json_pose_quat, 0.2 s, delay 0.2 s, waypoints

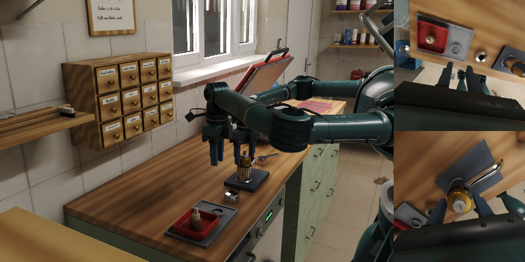R 512 6 105, 0 0 -100, -52 -85 0, 58. L 530 242 194, 0 -1 -100, -6 -100 1, 30. Base. Camera 177 1167 608, 39 -87 -31, -91 -41 -2
{"right": {"position": [0.512, 0.006, 0.105], "rotation": [0.001, -0.963, 0.269, 0.000], "gripper": 0.058}, "left": {"position": [0.530, 0.242, 0.194], "rotation": [0.006, 0.999, -0.031, 0.002], "gripper": 0.030}, "base": [0.000, 0.000, 0.000]}

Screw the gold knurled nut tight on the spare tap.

{"right": {"rotation": [0.001, -0.968, 0.250, 0.000]}, "left": {"position": [0.531, 0.242, 0.194], "rotation": [0.003, 0.999, -0.035, 0.000]}}
